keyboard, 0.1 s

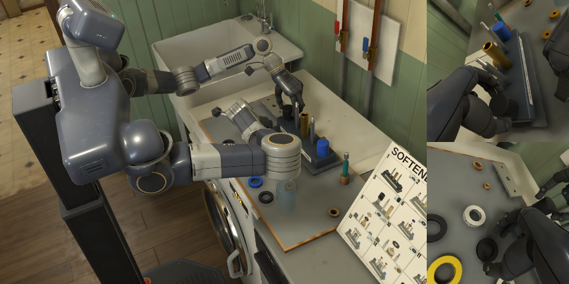R 12 943 1104, 0 100 0, 47 0 88, 51, tips 15 14 125, 24 80 125, 6 80 125, -10 40 66, -21 39 59. L 133 885 1188, 0 100 0, -67 0 74, 45, tips 15 -17 124, 24 -76 125, 6 -77 125, -10 -40 66, -22 -39 59. Base. Camera 1839, -9 64 76, 99 15 0

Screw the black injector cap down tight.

L> q5
